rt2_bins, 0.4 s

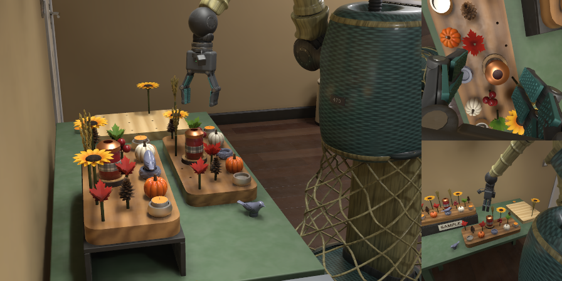R 634 -172 248, 14 10 -99, 57 -82 0, 74. Camera 1636 1153 746, -58 -73 -35, -78 62 0

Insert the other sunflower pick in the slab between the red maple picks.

0 106 57 147 130 126 128 71
